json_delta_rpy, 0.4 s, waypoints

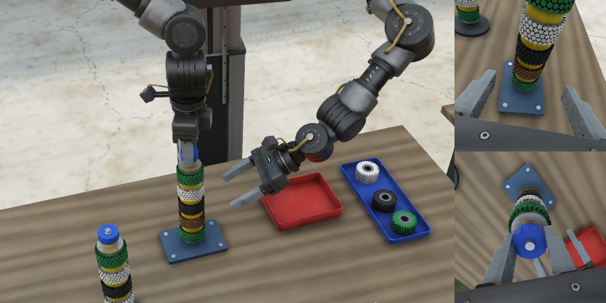R 528 -142 1030, 0 0 -100, -96 29 0, 34. L 526 -51 912, 2 -87 -50, -100 -2 0, 80. Camera 1532 -260 1890, -75 15 -64, 19 98 1

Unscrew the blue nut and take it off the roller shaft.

{"right": {"position": {"x": -1.5, "y": -0.8, "z": 2.4}, "rotation": {"roll": 0.0, "pitch": 0.0, "yaw": 50.9}, "grip": 0.22}, "left": {"position": {"x": -0.2, "y": 0.1, "z": 0.3}}}
